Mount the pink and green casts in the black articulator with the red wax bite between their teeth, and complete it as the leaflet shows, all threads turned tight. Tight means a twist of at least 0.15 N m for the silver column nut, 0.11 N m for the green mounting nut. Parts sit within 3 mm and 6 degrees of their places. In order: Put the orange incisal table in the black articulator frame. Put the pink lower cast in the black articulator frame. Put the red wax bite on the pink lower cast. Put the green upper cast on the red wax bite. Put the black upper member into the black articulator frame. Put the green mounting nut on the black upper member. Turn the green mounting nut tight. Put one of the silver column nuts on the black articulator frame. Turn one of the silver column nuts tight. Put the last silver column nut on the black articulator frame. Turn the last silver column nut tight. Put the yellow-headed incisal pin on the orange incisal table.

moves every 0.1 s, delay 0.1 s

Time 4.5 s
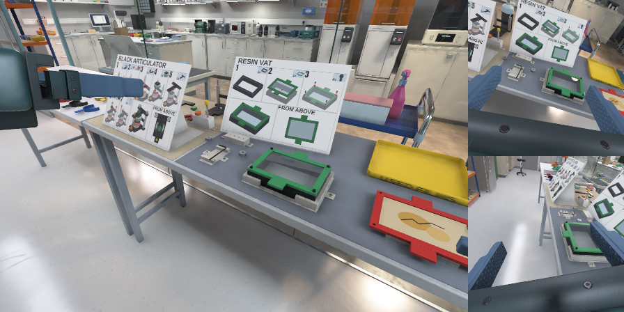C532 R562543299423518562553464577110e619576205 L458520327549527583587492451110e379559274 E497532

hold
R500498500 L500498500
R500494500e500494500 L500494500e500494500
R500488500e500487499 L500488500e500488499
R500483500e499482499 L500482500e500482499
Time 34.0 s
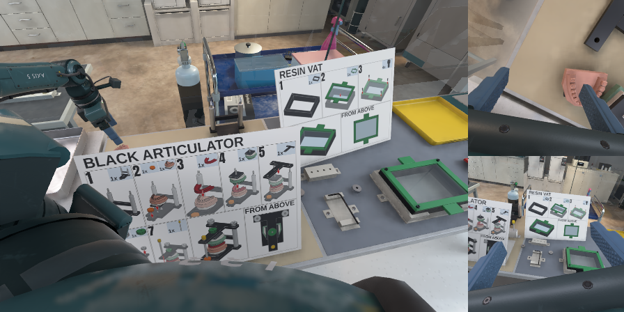C547 R592537251474518595588465531110e583570142 L403623387515599508546500411086e393540314 E533547

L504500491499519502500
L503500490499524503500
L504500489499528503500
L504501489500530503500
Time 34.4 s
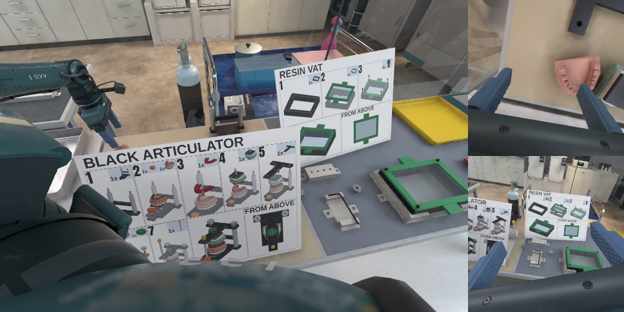C547 R592537251474518595588465531110e583570142 L405623383513599502513500401086e392540313 E533547

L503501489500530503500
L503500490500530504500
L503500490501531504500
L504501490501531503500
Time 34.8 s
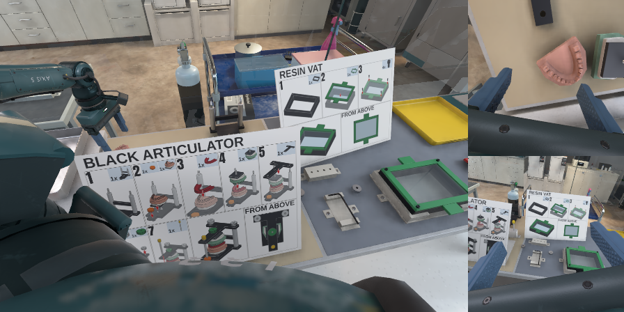C547 R592537251474518595588465531110e583570142 L407624379507600498467500405086e391540312 E533547

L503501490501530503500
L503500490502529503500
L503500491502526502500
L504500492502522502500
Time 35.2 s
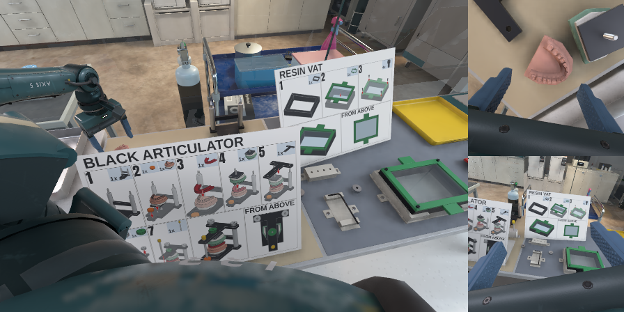C547 R592537251474518595588464531110e583570142 L408624374502600498431500428086e389540309 E533547

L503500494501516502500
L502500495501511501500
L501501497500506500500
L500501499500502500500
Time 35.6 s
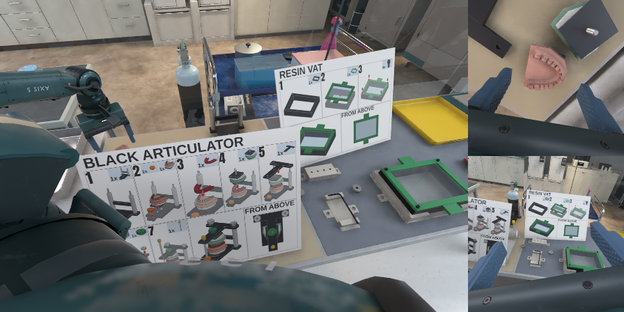C547 R592537251474518595588464531110e583570142 L409624372500600500419500442086e388540307 E533547

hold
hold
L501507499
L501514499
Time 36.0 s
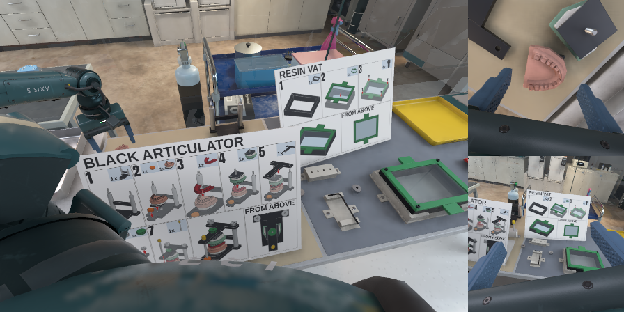C547 R592537251474518595588464531110e583570142 L409625372500600500419500442086e388540307 E533547

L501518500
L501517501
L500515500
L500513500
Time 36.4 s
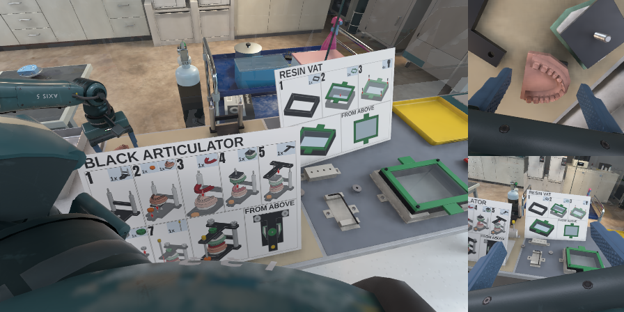C547 R592537251474518595588465531110e583570142 L409632372500600500419500442086e390540310 E533547

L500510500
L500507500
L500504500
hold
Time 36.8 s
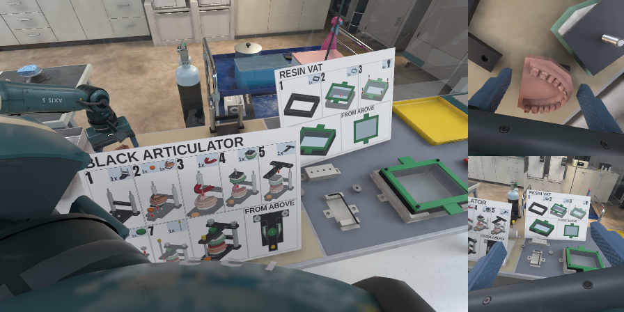C547 R592537251474518595588465531110e583570142 L409636372500600500419500442086e391540312 E533547

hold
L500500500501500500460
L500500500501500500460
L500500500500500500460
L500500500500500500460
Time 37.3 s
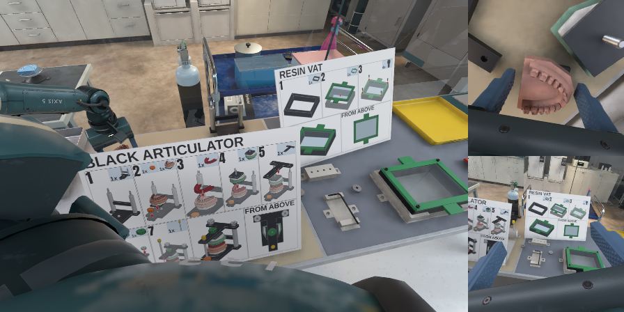C547 R592537251474518595588464531110e583570142 L409636372500600501419500442069e391540312 E533547

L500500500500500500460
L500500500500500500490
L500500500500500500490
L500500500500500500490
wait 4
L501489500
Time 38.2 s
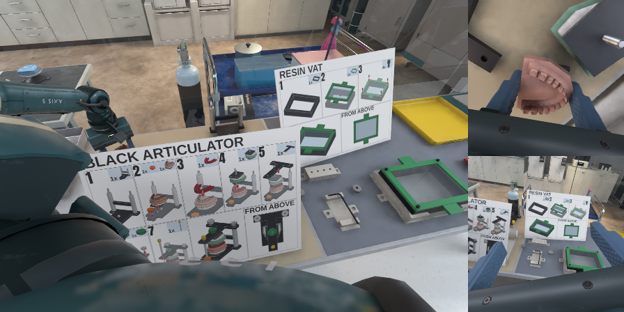C547 R592537251474518595588465531110e583570142 L409636372500600500419500442059e391540311 E533547

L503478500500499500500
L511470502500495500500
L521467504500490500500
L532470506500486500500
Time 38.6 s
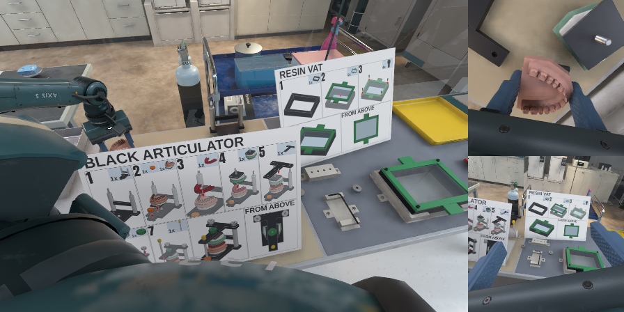C547 R592537251474518595588464531110e583570142 L413626373500600501422500438059e389539309 E533547

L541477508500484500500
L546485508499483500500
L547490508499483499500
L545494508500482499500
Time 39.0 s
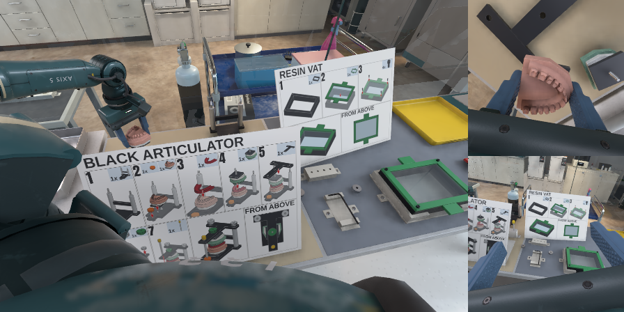C547 R592537251474518595588464531110e583570142 L430617376500600500439500421059e394539316 E533547

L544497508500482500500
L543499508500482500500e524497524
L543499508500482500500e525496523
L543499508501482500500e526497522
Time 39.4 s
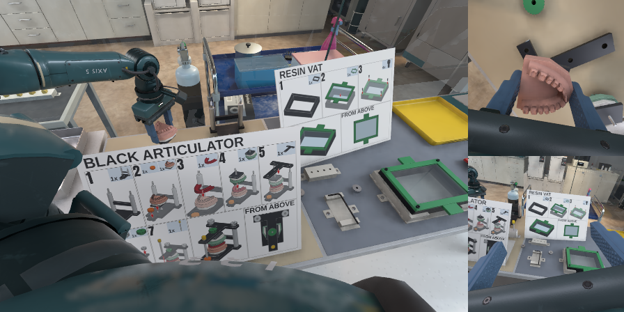C547 R592537251474518595588464531110e582570142 L449617380500600499462499407059e405539326 E533547

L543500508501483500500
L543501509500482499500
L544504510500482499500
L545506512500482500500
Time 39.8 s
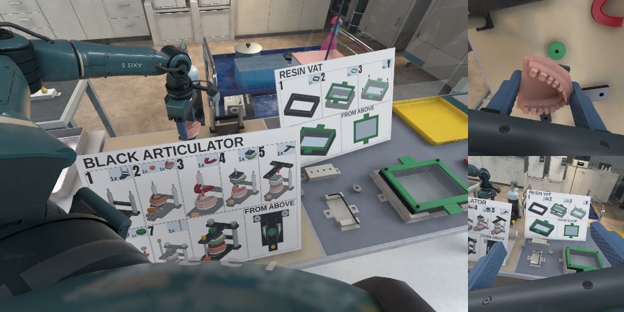C547 R592537251474518595588465531110e583570142 L468617384500600499488500401059e418539335 E533547

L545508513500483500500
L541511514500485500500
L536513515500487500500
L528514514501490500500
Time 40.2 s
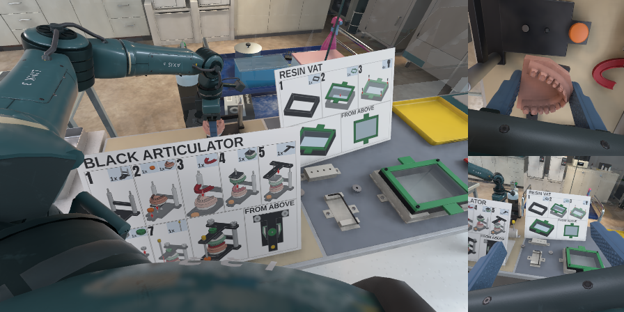C547 R592537251474518595588465531110e583570142 L486621390500600499513499401059e437543342 E533547

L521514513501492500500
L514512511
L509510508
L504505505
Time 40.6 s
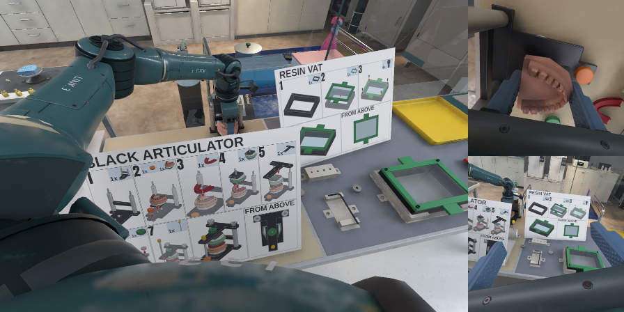C547 R592537251474518595588465531110e583570142 L495627395500600500522500402059e447547343 E533547

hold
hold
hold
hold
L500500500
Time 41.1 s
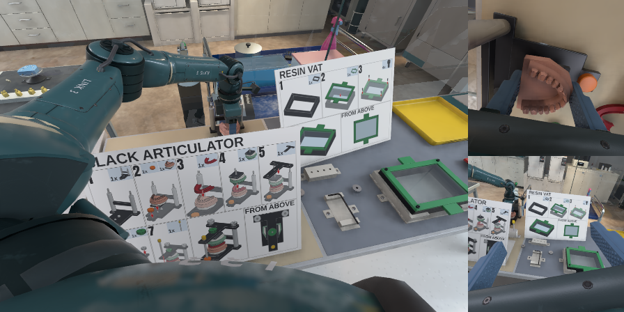C547 R592537251474518595588465531110e583570142 L495628396500600500522500402059e448547343 E533547

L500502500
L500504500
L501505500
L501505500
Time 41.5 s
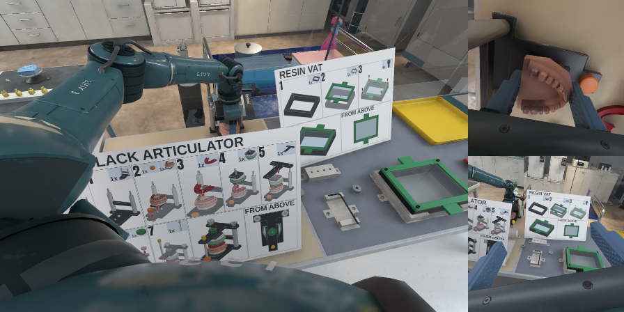C547 R592537251474518595588465531110e583570142 L495630396500600500522500402059e449548343 E533547

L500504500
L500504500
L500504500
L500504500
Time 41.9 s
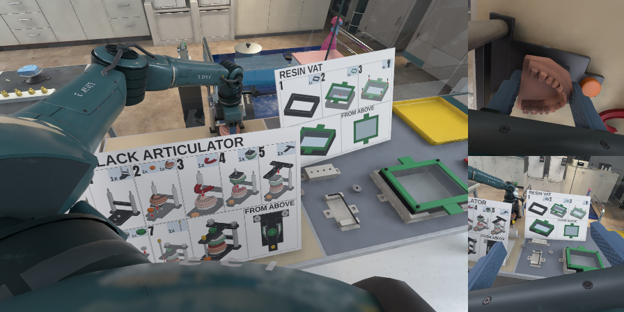C547 R592537251474518595588464531110e583570142 L495632396500600500522500402059e449549343 E533547

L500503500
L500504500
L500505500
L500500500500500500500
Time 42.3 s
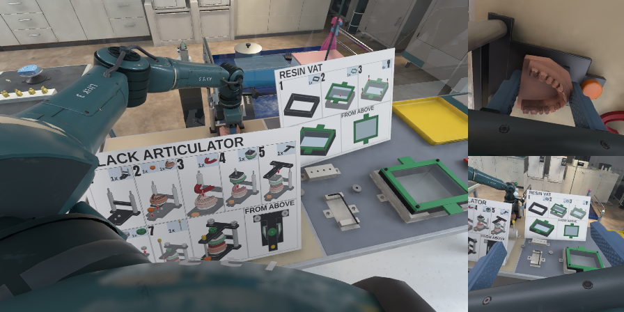C547 R592537251474518595588464531110e583570142 L495633396500600500522500402059e450550344 E533547

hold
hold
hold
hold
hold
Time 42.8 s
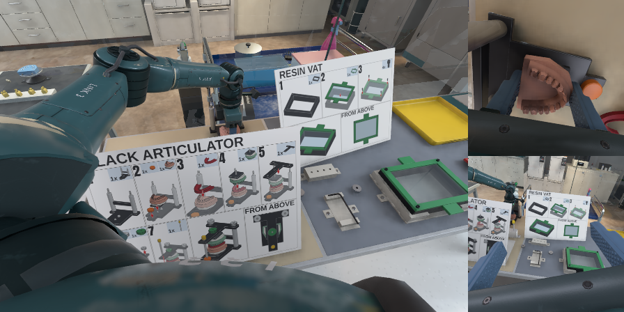C547 R592537251474518595588465531110e583570142 L495632396500600500522500402059e450550343 E533547

L500500500500500500513
hold
L500500499499500499500
hold
L499500500500500500500
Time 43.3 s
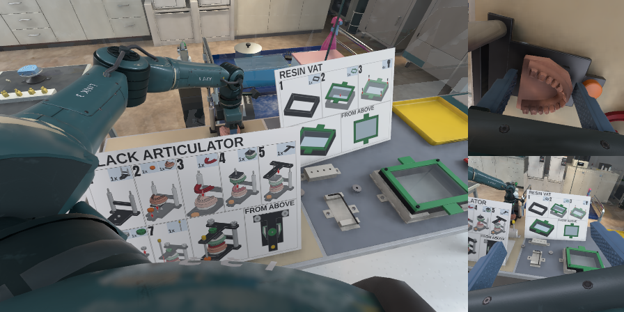C547 R592537251474518595588465531110e583570142 L495632396500600500522499402072e449550343 E533547

hold
L500498500
hold
L500498500
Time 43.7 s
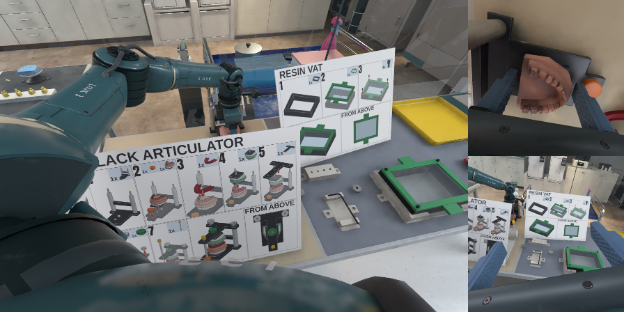C547 R592537251474518595588465531110e583570142 L495632396500600500522500402072e449549343 E533547

hold
hold
L501489500
L500477499500501500460
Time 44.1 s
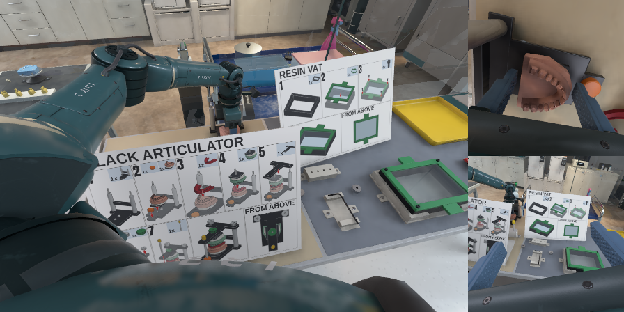C547 R592537251474518595588465531110e583570142 L495631396500600500522500402072e449548343 E533547

L496468495500507499460
L491465488500515498460
L487469479500523496467
L486476471500529496500
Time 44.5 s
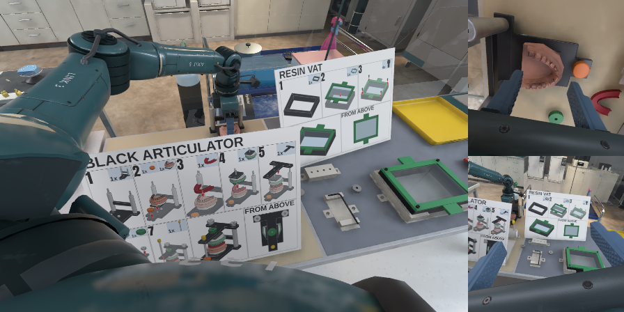C547 R592537251474518595588465531110e583570142 L493618392502600500506500400050e437541342 E533547

L491485465499532496500
L497492462498532496500
L501498461498532496500
L502503461498532496500
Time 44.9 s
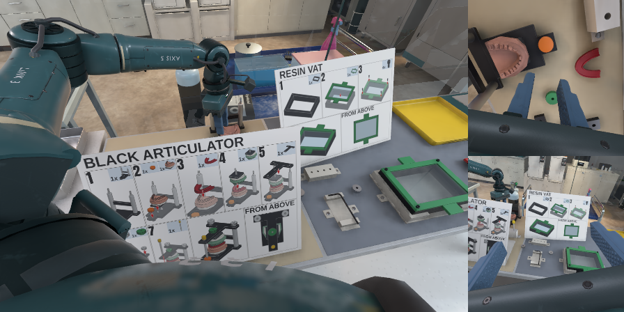C547 R592537251474518595588465531110e583570142 L490612377508600497461500408031e424539338 E533547

L502514463497532496500e491504496
L503525468496531497500e498505499
L502532478496525498500
L501534487497519498500
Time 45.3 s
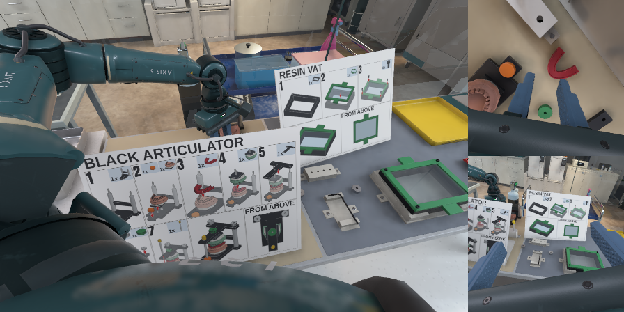C547 R592537251474518595588464531110e583570142 L491619362510599489424500435031e422542337 E533547

L500529494499510499500
L500521498
L500511499500500500500
L500504500
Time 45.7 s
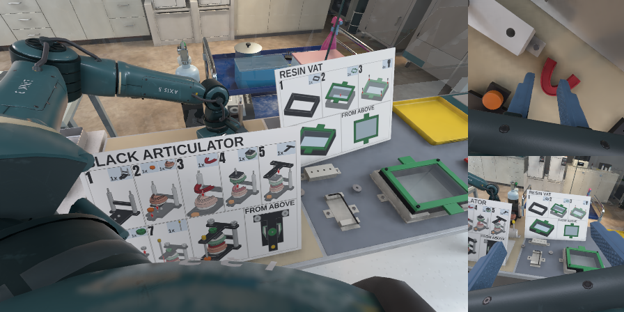C547 R592536251474518595588464531110e583570142 L491630360509599486416500446031e424545338 E533547

hold
hold
L500506499
L500513499500499500500
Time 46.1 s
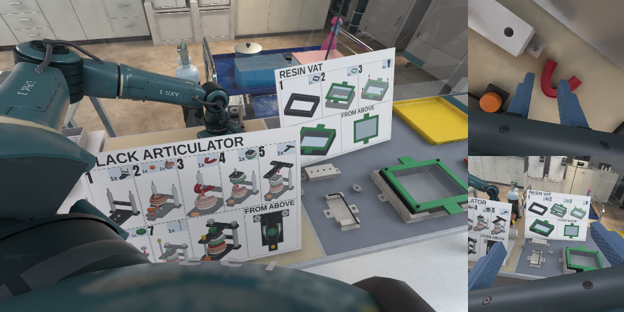C547 R592536251474518595588464531110e583570142 L491630360509599486416500446031e424546338 E533547

L500515499
L501513499
L501510499
L500508500
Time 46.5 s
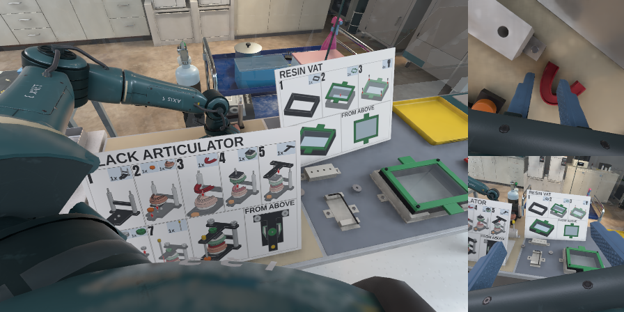C547 R592536251474518595588465531110e583570142 L491636359509599486417500445031e426548338 E533547

L500504500
hold
hold
L500500500500500500497
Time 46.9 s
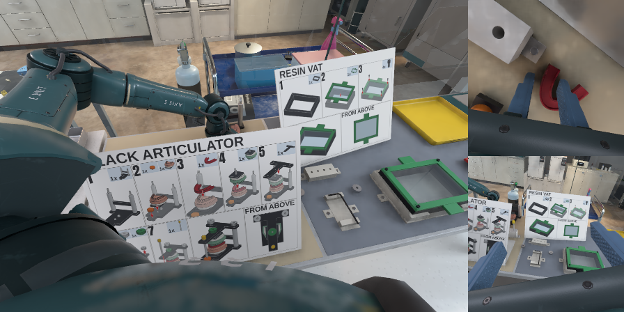C547 R592536251474518595588465531110e583570142 L492638359510599486417500445031e426549338 E533547

hold
L500500500500500500497
hold
L500500500500500500497
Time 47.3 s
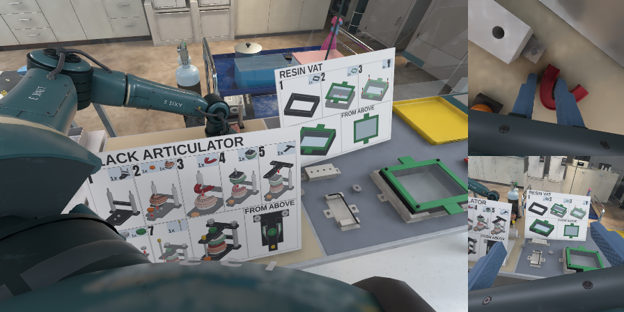C547 R592536251474518595588465531110e583570142 L492638359510599486417500445025e426549338 E533547

hold
L500500500500500500497
hold
L500500500500500500497
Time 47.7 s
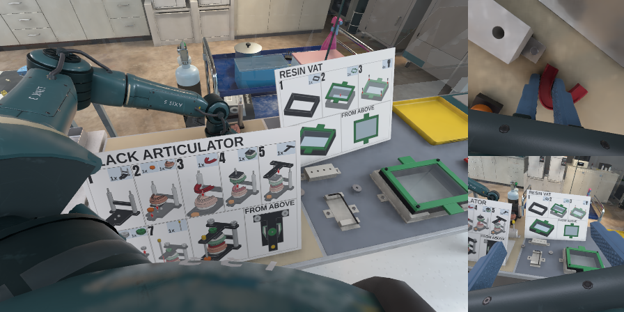C547 R592536251474518595588465531110e583570142 L491638359510599486417500445019e426549338 E533547

hold
L500500500500500500497
hold
L500500500500500500497
L500500500500500500497
L500500500500500500497
L500500500500500500497
L500500500500500500497
L500498500500499500497
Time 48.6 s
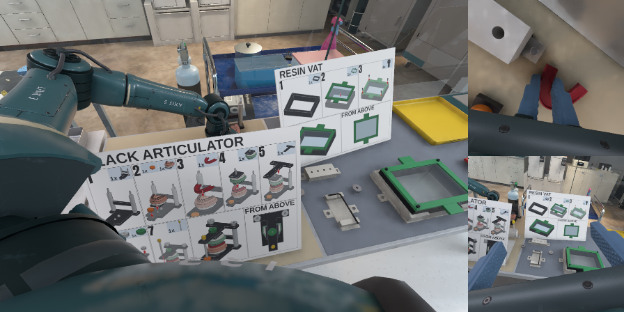C547 R592536251474518595588465531110e583570142 L492638359510599486416500445016e426549338 E533547

L500492501500495500497
L500485502500490500497
L500482503500482500497
L500481503500475500497
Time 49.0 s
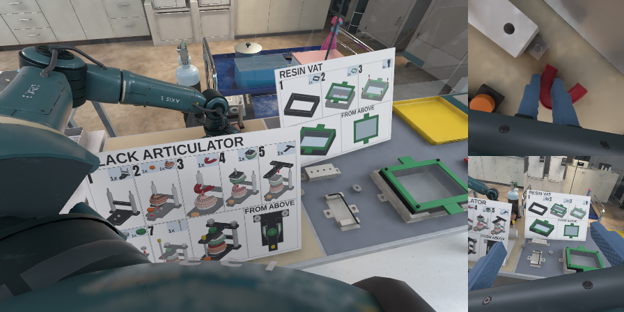C547 R592536251474518595588465531110e583570142 L492633360512599487426500433016e424546337 E533547

L500481504499471500500
L500481506500469500500e491489497
L500482507500467500500
L500482508500467500500
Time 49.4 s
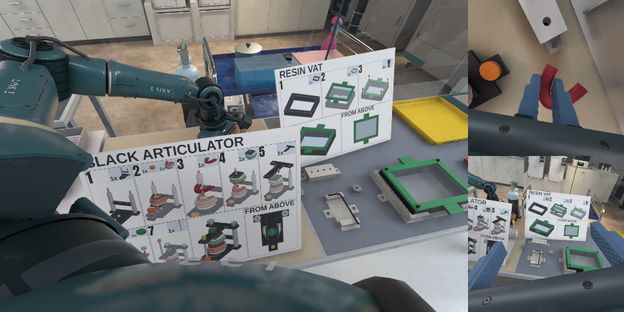C547 R592536251474518595588464531110e583570142 L492624362516598494464500407016e419543336 E533547

L500484509500467500500
L500485509500467500500
L500486511500467500500
L500487512500468500500
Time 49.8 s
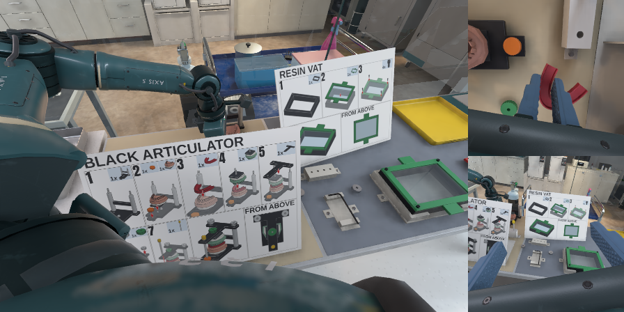C547 R592537251474518595588465531110e583570142 L491618366517598502512500401016e417541335 E533547

L500489513500468500500
L500491515500467500500
L500492516500467500500e507495504
L500494516500467501500
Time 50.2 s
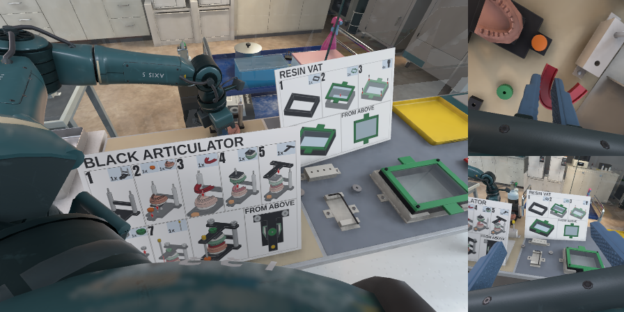C547 R592537251474518595588464531110e583570142 L491614372514598510557500418016e418539335 E533547

L500496517500467500500
L500498517500467500500
L499500517500467500500
L500500517500468500500
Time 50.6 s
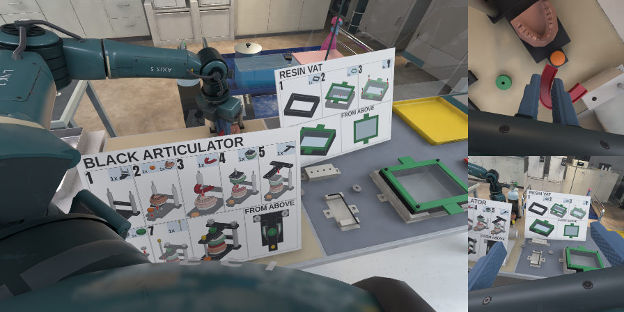C547 R592537251474518595588464531110e583570142 L491613380508599515589500455016e423539338 E533547

L500501518501467500500
L500502518501467500500
L500503518500468500500e519499507
L500505517500468500497
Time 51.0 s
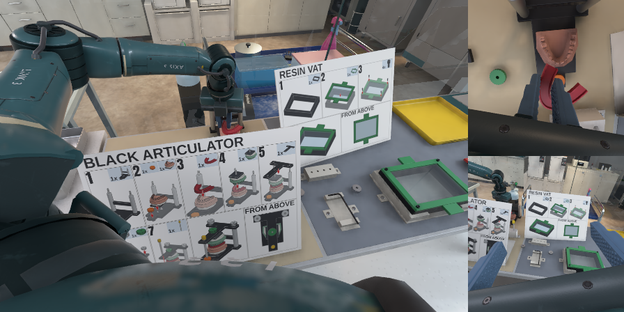C547 R592537251474518595588464531110e583570142 L491614388500599517600500502016e429540340 E533547

L500506516500470500497
L499509514500472501497
L499510511500476501497
L500510508500481500500
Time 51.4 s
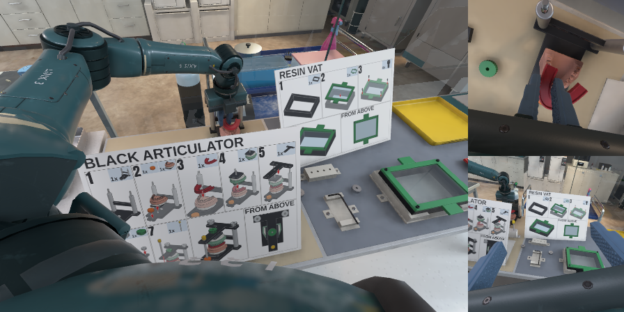C547 R592537251474518595588465531110e583570142 L491617394492599515590501543016e437542342 E533547

L499509504500486500497
L499507502501490500497
L500504501501495500497
hold
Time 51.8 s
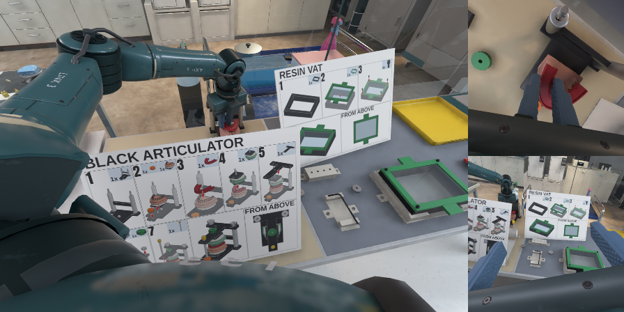C547 R592537251474518595588465531110e583570142 L491620395490598514583500556016e440543343 E533547

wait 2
L500501499
L500504499500499500500
L500506499
L500505499
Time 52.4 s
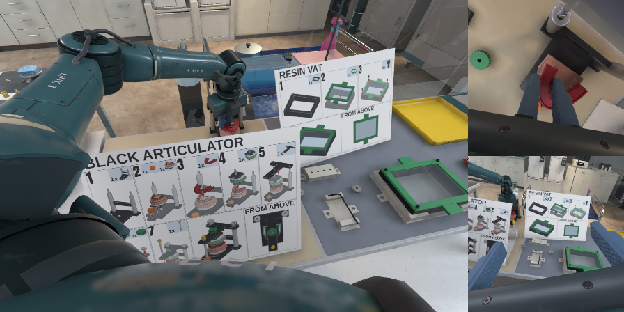C547 R592537251474518595588464531110e583570142 L491621395490598514582500557016e440544343 E533547

L500505500500500499500
L500505500
L500505500
L500505500
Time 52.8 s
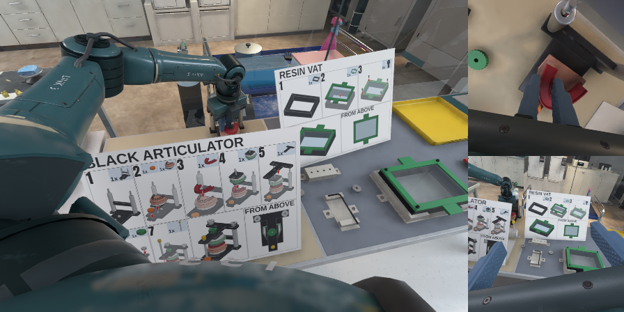C547 R592537251474518595588464531110e583570142 L491624395491599514582500557016e440545343 E533547

L500505500
L500500500
hold
hold
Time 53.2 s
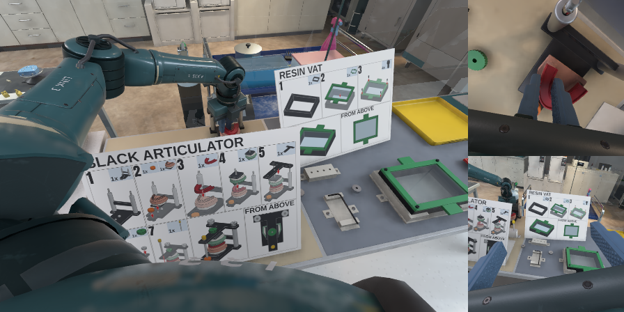C547 R592537251474518595588464531110e583570142 L491624395491599514582499557016e440545343 E533547

hold
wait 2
L500500500500500500512
hold
hold
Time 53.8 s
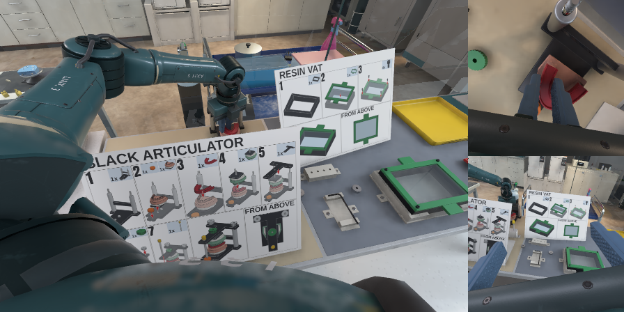C547 R592537251474518595588465531110e583570142 L491624395491599514582500557023e440545343 E533547

hold
hold
L500499500
L500497500
hold
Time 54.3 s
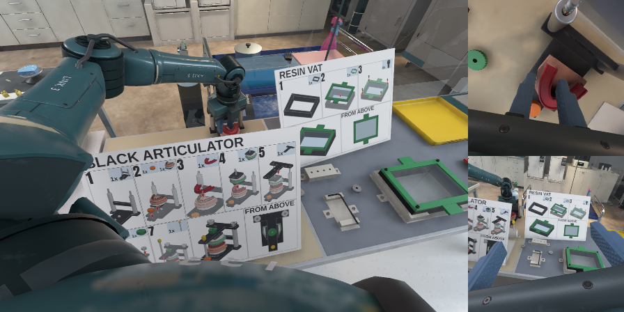C547 R592537251474518595588465531110e583570142 L491624395491599514582500557028e440545343 E533547

hold
hold
L500490500500500500540
L497480500500500501540
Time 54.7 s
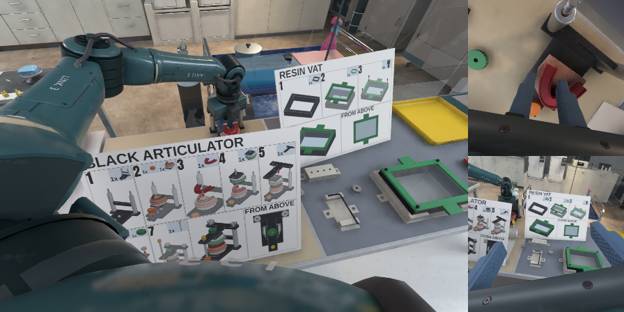C547 R592537251474518595588465531110e583570142 L491622395491599514582500557028e440544342 E533547

L484477499501502501540
L469483497502505501540
L457490497502507502540
L451497497503508502540
